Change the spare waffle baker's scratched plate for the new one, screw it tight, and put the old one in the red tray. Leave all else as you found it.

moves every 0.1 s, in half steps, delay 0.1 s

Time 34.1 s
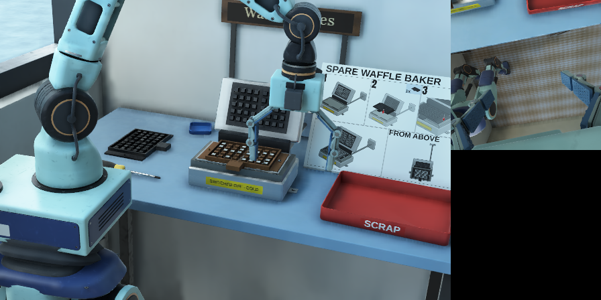C523 R541628532501600500597499475138e463521545

hold
R500496500
R500484500e500484500
R500468500e500466500
R500454500e498456499
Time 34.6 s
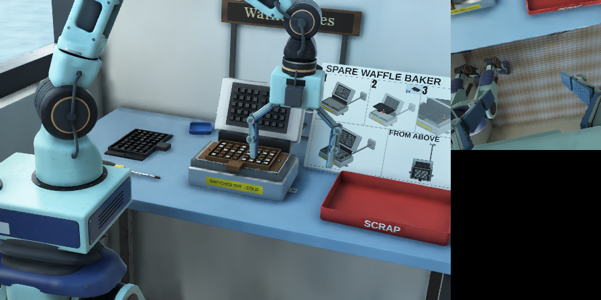C523 R541625532501600500597499475138e462520545

R500448500e496456500
R500452500e498458499
R500458500e500460500
R500462500e500460500
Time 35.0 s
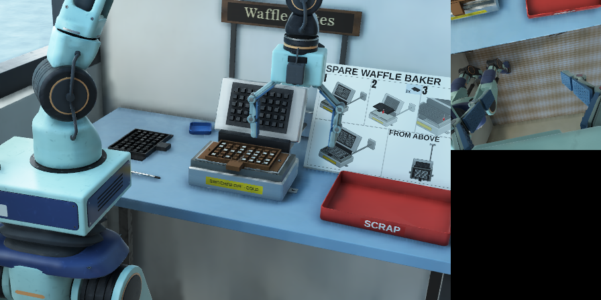C523 R541615532501600500597499475138e462510545

R500462500e502460501
R500462500e500460500
R500462500e500460500
R500470500e504462502
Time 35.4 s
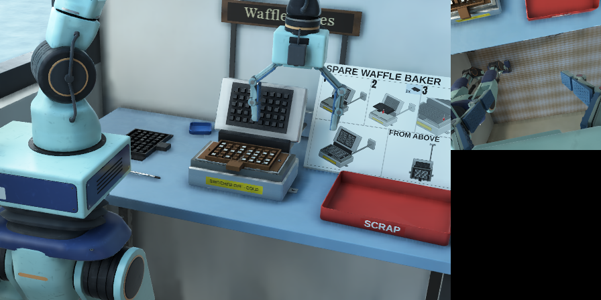C523 R541606532501600500597499475138e462501545

R500486500e506476501
hold
hold
hold
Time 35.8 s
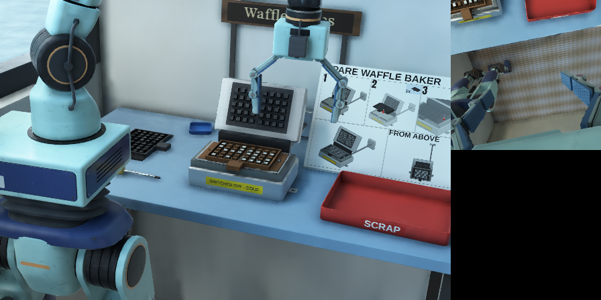C523 R541604532501600500597499475138e463496545

hold
hold
R501500503
R501502507500502500500
R500504516499504502500
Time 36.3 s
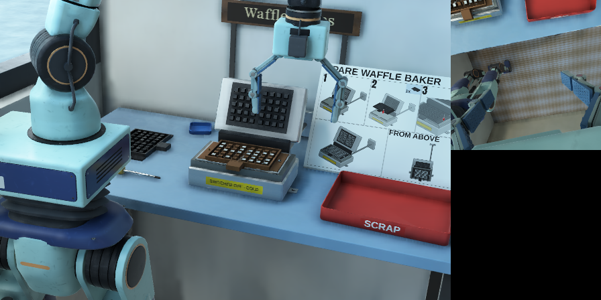C523 R541603533501600500597499475138e463496545

R500508525499506502500
R499512536497508501500
R498516545496510503500
R496518553496512503500
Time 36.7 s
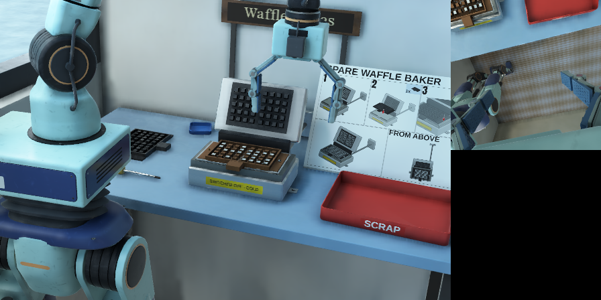C523 R541606539500600498595500470138e463497547

R496522562495514502500
R491524570495518502500
R486526576492518502500
R482528583492520502500e500512550
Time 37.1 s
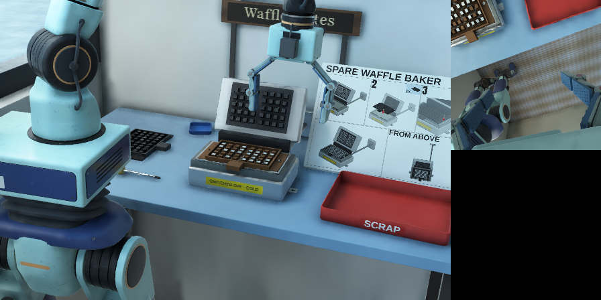C523 R540611553497600494591500458138e465498553

R476532590491522500500e497514555
R469534595490524497500e493514555
R462536595490524497500e486516554
R455536596489524494500e482518558
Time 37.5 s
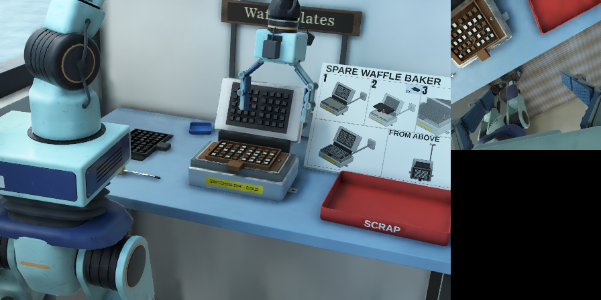C523 R534618573496599487582496443138e464501565

R446538598488526493500
R437540598489528492500
R431542597491528488500
R424540593490528485500
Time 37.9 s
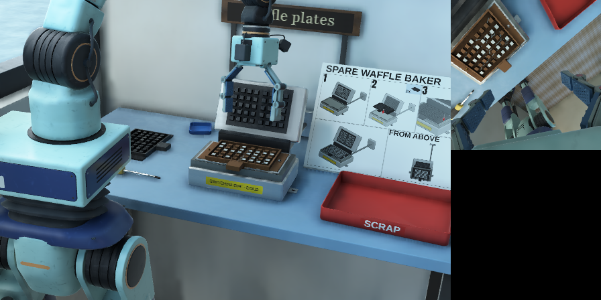C523 R522627595499598479568485429138e459506579

R418540587489528483500
R411542584493528480500e439524553
R406540576494526478500e435522544
R403538565496526477500e430524541
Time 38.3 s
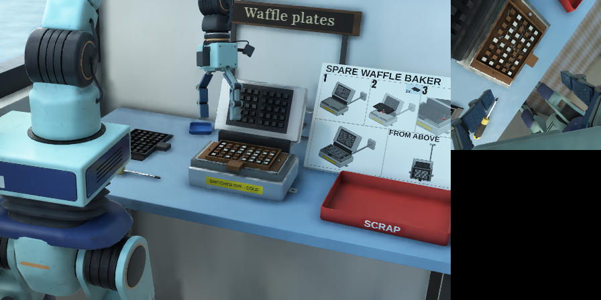C523 R503636614507595471549471417138e446512593

R399540559497526476500e421526537
R396540553501526473500e417528532
R398538545504524472500e412528523
R398536536505522473500e411528517
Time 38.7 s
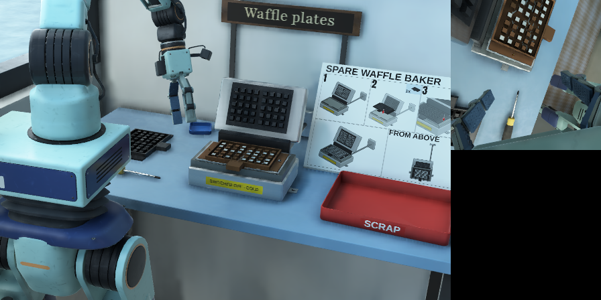C523 R481644627520592467525463411138e429518601

R400534530507522474500e411528508
R405532523510520474500e415526501
R409532516512518474500e416526495
R415530510515518476500e420524488
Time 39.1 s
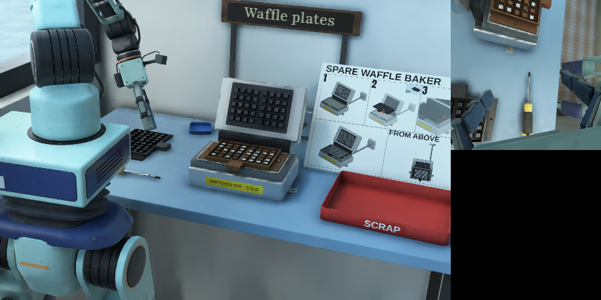C523 R459652633533589468503466406138e409524604

R419526506516516479500e424524484
R424524502516514479500e429522480
R430522498517514482500e435522478
R437522495516512484500e438522475
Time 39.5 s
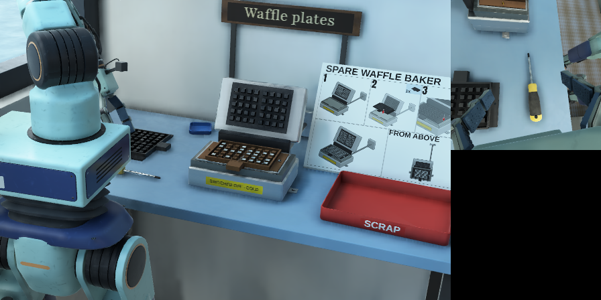C523 R441658634544586474486478403138e392530600

R444518494515510485500e447520476
R448516495514508487500e454516475
R457514495514506492500
R465512493511506492500
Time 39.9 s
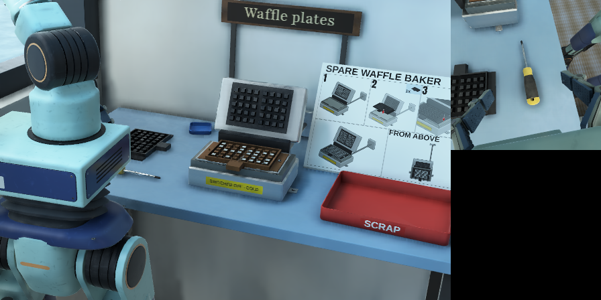C523 R429662633552583480477491403138e380534595

R472510494510506494500
R477508496507504495500
R486506497505502496500e489504492
R492502498
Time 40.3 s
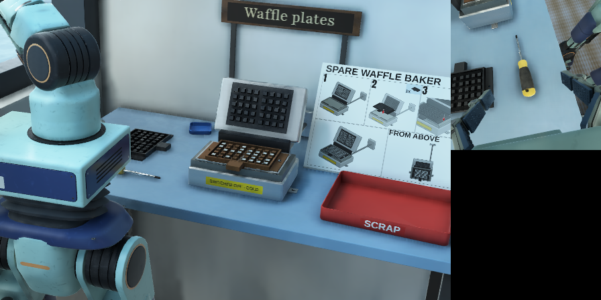C523 R423664632555582484473499404138e373537590

hold
hold
hold
R504508500503500506460
R510516499506500515460
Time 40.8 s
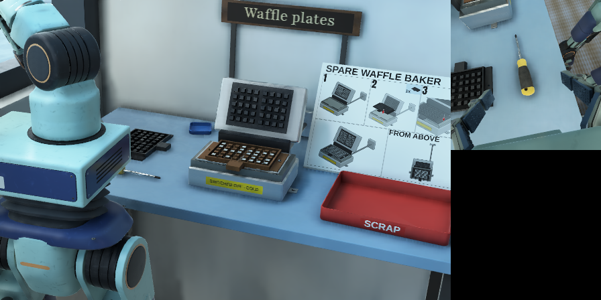C523 R422664632555582484473500404138e372537590

R514520499505498516460
R514520499505498516460
R513522498504500514460
R513524498503500511460
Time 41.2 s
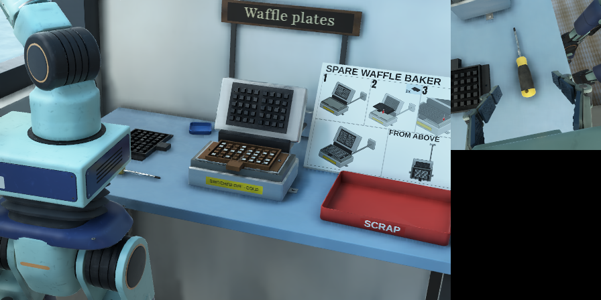C523 R425668631546588488474500403104e378534593

R513526498502500508460
R511524497502500505474
R508514498
R503504499500500500500
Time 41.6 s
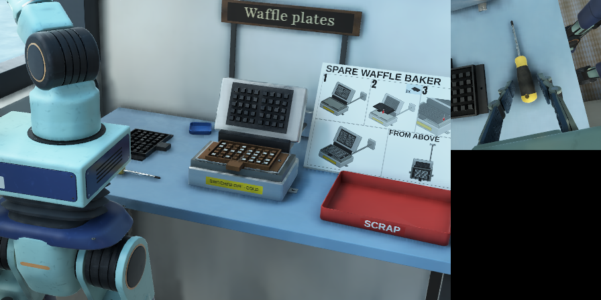C523 R427673631541591490474501403048e382534597

hold
hold
R500500500500500500479
hold
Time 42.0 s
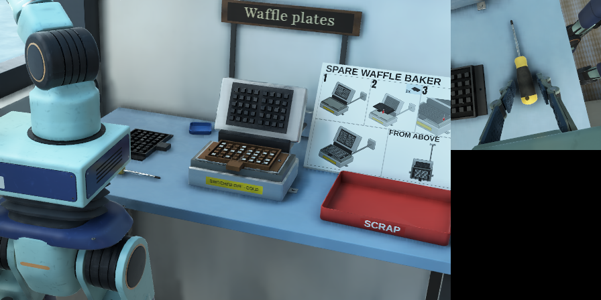C523 R428674631541591490474501403048e382535597

hold
hold
hold
R500500500500500500492
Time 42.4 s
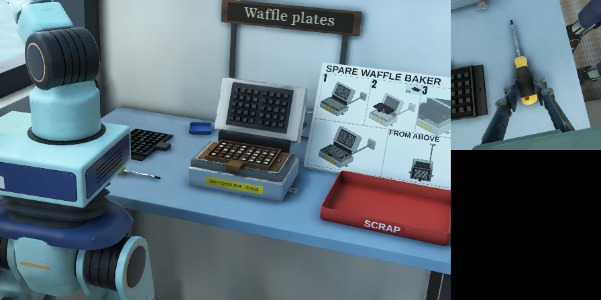C523 R428674631541591490474500403033e382535597

hold
hold
R502480505501502510500
R502458508505506523504
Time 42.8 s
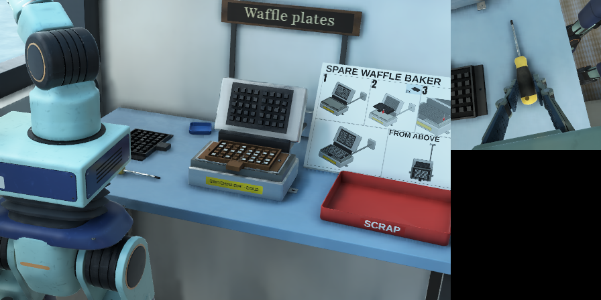C523 R428674631541591490474500403032e382535597

R507430513510512540500
R510412515514516549500
R518408512519516556500e676398453
R527412508520518559500e665420440
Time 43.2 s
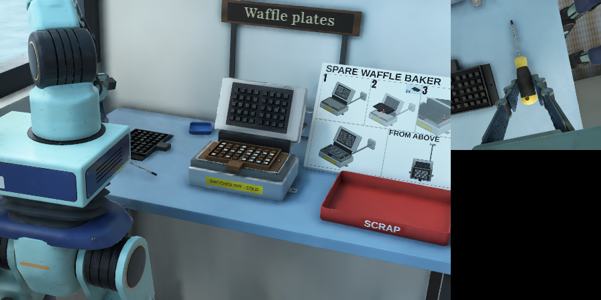C523 R429660633515599495467500406033e407516594

R535422503523518558500e641446438
R537432500525518555500e613466443
R541444491529518555500e598484458
R548454483533518557500e598502474
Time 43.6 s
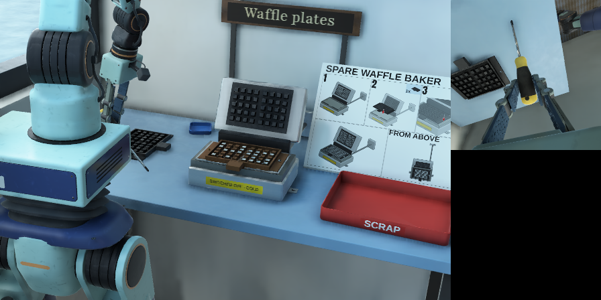C523 R436643634474596513455500411033e437502581

R554466477535518558500e610522490
R553478470536518556500
R551492464538520555500
R551506457541520554500
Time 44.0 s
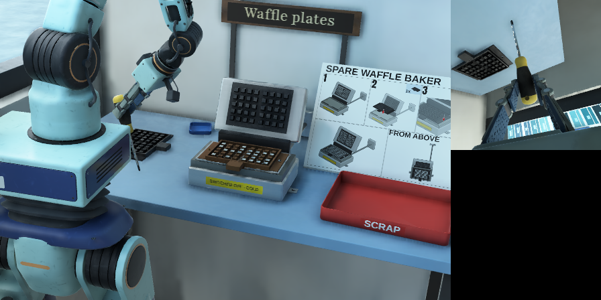C523 R447636628442571540443500418033e461506578

R547520451543520551500
R542530448541518545500
R526532460529512534500
R515530476515508519500
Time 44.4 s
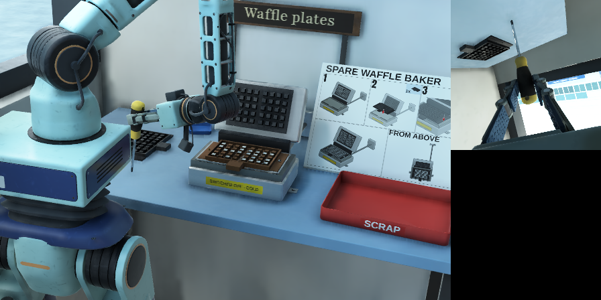C523 R457639618430529565432501427033e495532576

R502520492506502506500
R499510497
hold
hold
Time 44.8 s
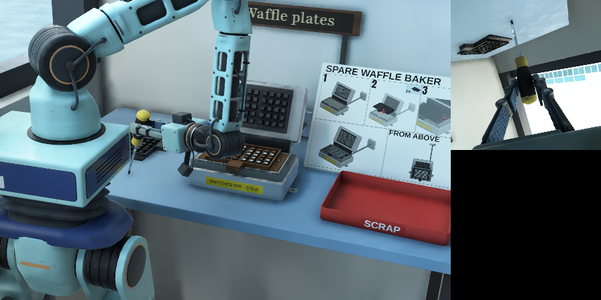C523 R459643614430516569430501429033e505545574

R499502502489500492500
R499500502484500484500
R499498502477500476500
R500500500471500470500
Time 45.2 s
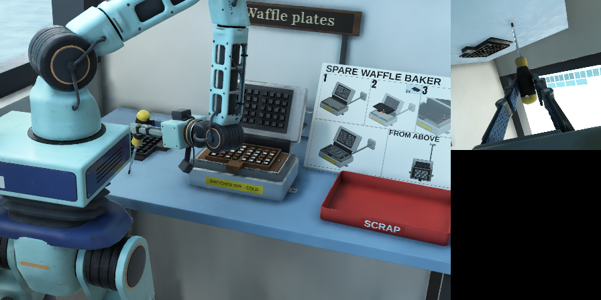C523 R459643614430523568430500429033e502540574

R499498502468498467500
R498498504468498467500
R498498504470500468500
R497498501470500468500
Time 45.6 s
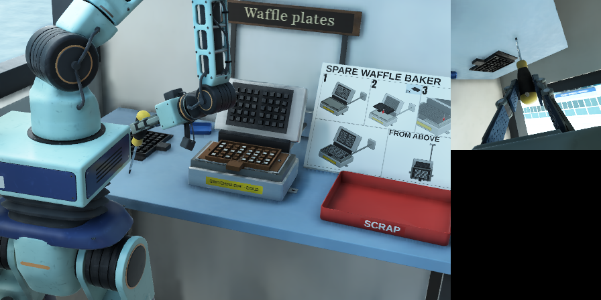C523 R459642615439552559430500428032e484520576

R495500502469500469500
R495500502466500470500
R496500503467500468500
R496500503469498469500
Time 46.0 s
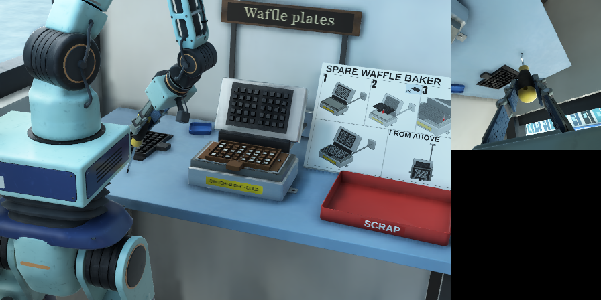C523 R459641615454577545430500429032e463505574

R496500503475498475500
R498500504481500481500
R498500504489500487500
hold
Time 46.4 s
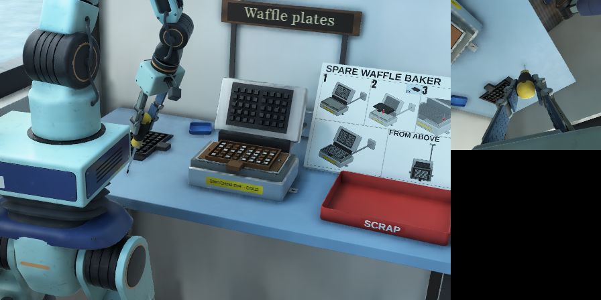C523 R458641616470591529430500428032e449499571

R500502500498500499504
hold
hold
hold
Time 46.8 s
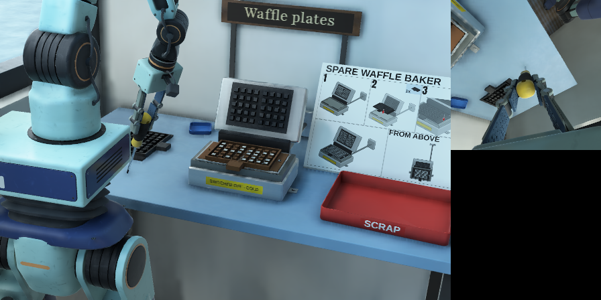C523 R458641616472592527430500428031e447498570

hold
R503480499501500498490
R510454499499504497500
R533434498496512495500
R562426500492522493500
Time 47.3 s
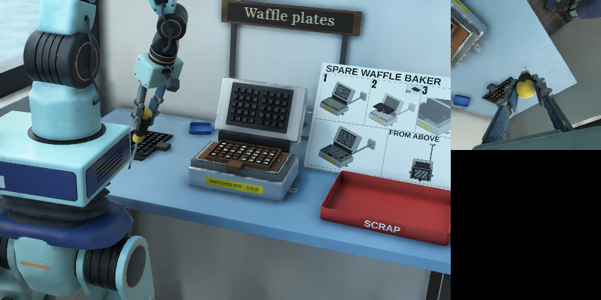C523 R459636616473592528429501430031e445496566

R587422500489532494500
R599426497488538493500
R605432496486538492500
R608434498486540492500
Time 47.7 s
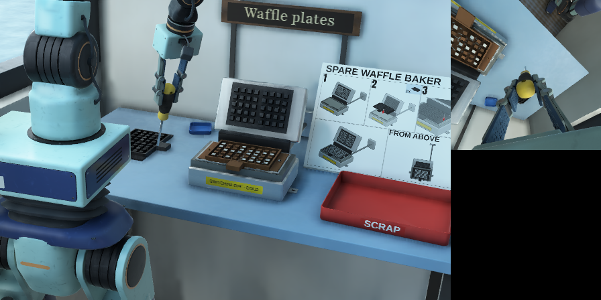C523 R476619615484595526415500447031e440492555

R616444497486542492500
R619456494485542494500
R623474496484540496500
R627488496484542496500
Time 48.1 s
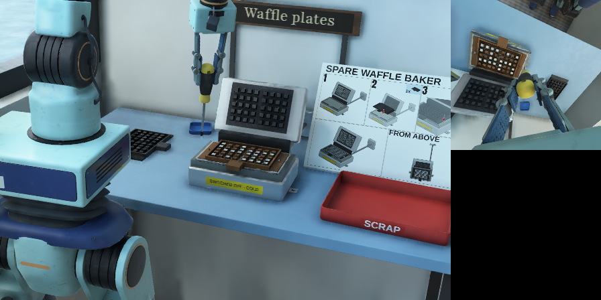C523 R500607614495598518403500475031e442493558

R625504496484540496500
R624514495486538497500
R617520495488536498500
R605524496489534499500
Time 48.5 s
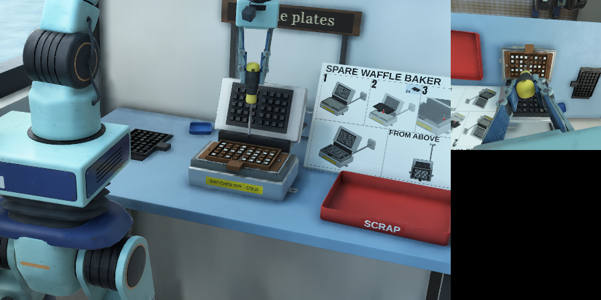C523 R528606613500600506400499506031e454503576

R570532497492522498500
R532538499496510498500
R507524499
R500506500
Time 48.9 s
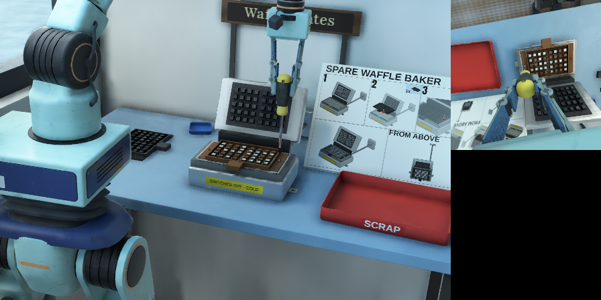C523 R544613612500600499403500523031e466514586

hold
hold
R500506500499500502500
R500512500
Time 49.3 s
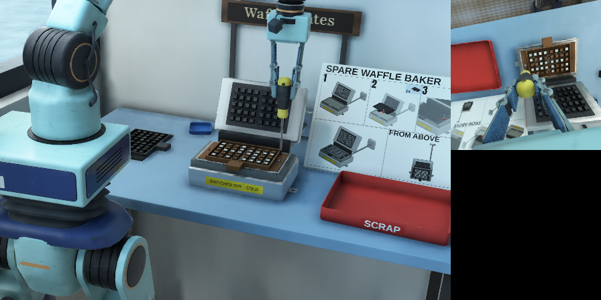C523 R544614612501600500403501523031e466514586

R501514503
R501512503
R500508500
R500508500
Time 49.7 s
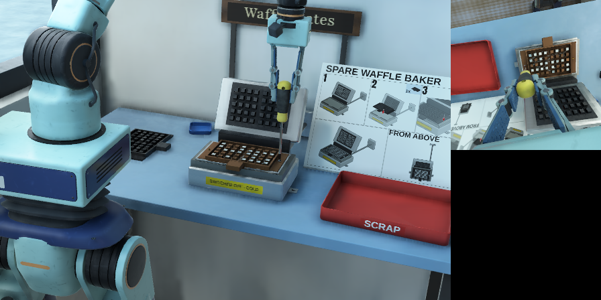C523 R544617613500600500403500523031e467515587

R500508500
R500510500
hold
hold
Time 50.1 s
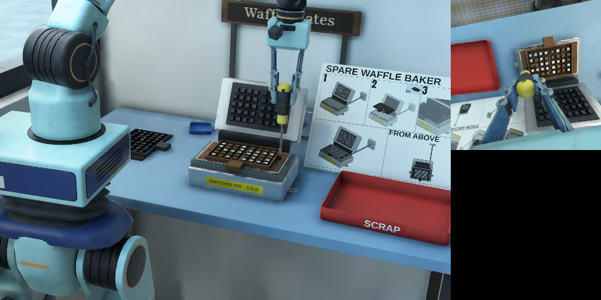C523 R544618613500600500403500523031e467516588

R498510499501450503500
R499510497502402501500
R498510495502384501500
R500510496501384503500
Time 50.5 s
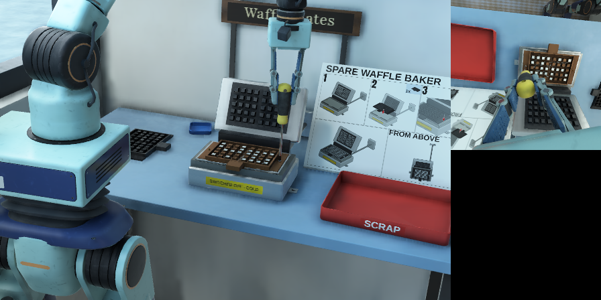C523 R544618612500600500401500487031e468514585

R500510496501384503500
R500510496501382503500
R499510497502384501500
R499510497500384500500
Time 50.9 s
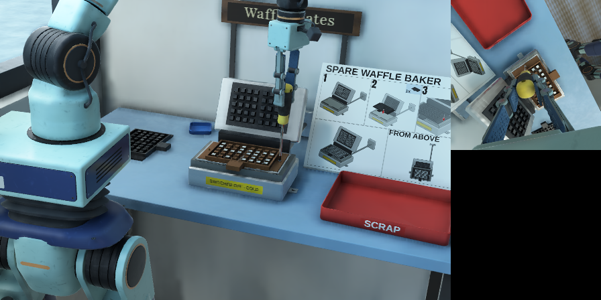C523 R545618612500600500447500415031e472512579

R501510498499384502500
R502510496501382503500
R502510496501382503500
R501510498499382502500
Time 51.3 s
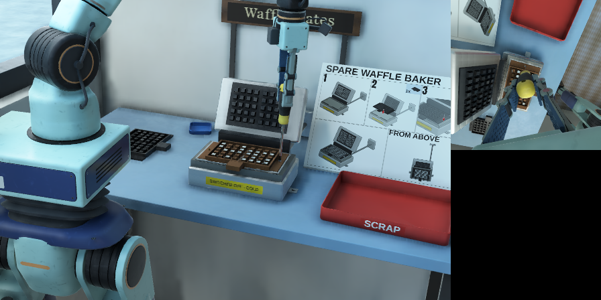C523 R545618611500600500531500405031e475511573

R501510498499384502500
R501510498499382502500
R501510498500382500500
R502510501500382500500
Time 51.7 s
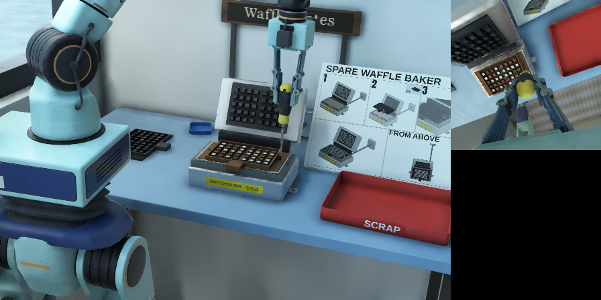C523 R546618612500600501593500464031e479511568

R502510501499384502500
R502510501499384502500
R500510500500382500500
R500510500502382501500
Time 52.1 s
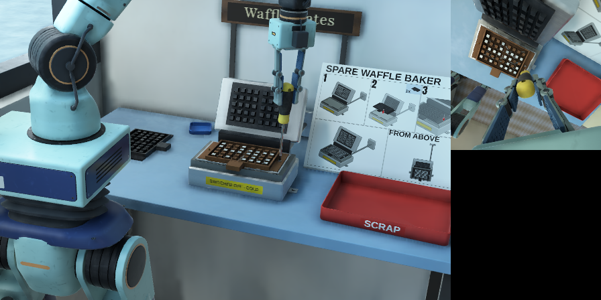C523 R546618612500600500587500549031e483512564

R500510500502384501500
R497508501500390500500
R497508501500432500500
R500508500500474500500
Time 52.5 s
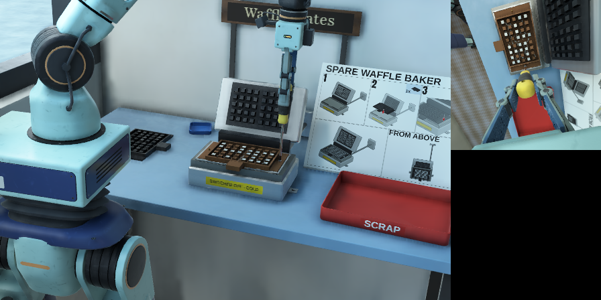C523 R546618613500600500521500598031e486513559

hold
hold
R498500499
R498492499500508500500
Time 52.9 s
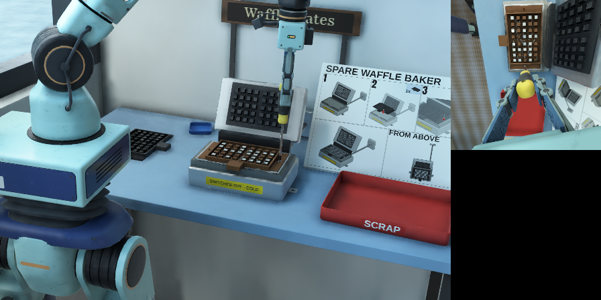C523 R546618613500600500509500600031e487513558

R501490498500548500500
R501492498500590500500
R501498498498608499500
R502500496497610501500
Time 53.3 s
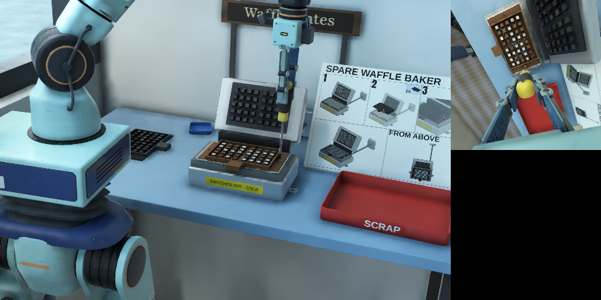C523 R546616612500600500553500585031e485512560

R502500496497612501500
R499498497498612499500
R499498497498612499500
R497500496498610499500
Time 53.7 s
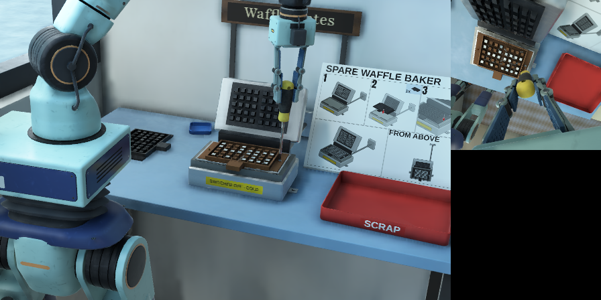C523 R546616612500600500599500516031e481511564

R499500497497610501500
R498500499497612501500
R498500499498614499500
R496500500498612499500
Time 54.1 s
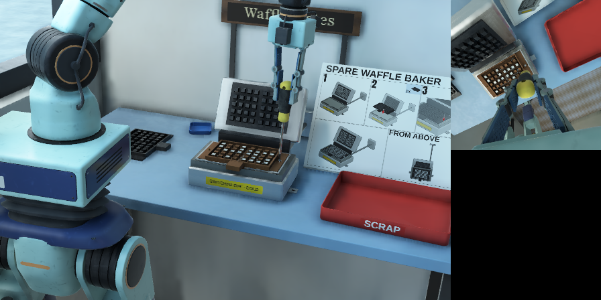C523 R545617611499600500577500436031e478511569

R497498501498610499500
R497500501498610499500
R497500501498612499500
R497500501500612500500
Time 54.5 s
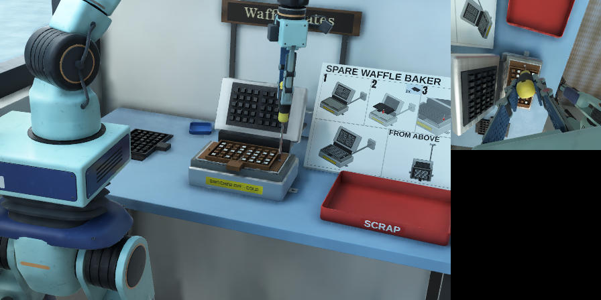C523 R545616611500600500502500400031e474511574

R499500502500610500500
R499500502498612499500
R500500504498612499500
R500500504498612499500
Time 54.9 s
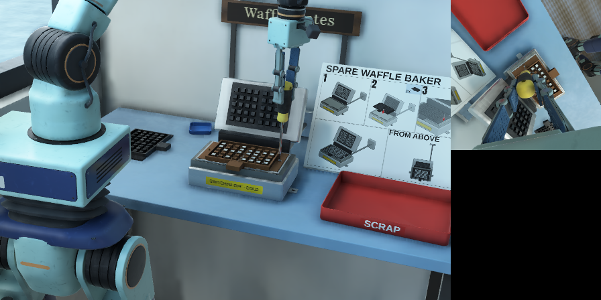C523 R544616612500600500426500432031e471512580

R501500503498614499500
R501500503498606499500
R501500503498582499500
R502504501500550500500
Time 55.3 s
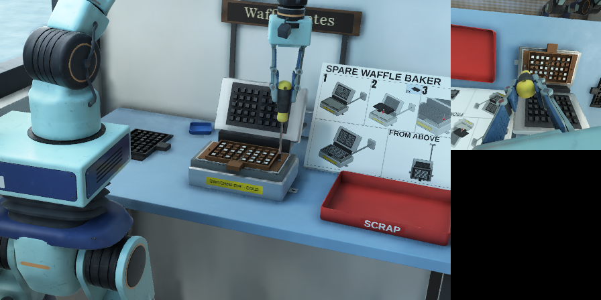C523 R544616612500600500400500507031e467514586

R500510500500524500500
R499514497
hold
hold
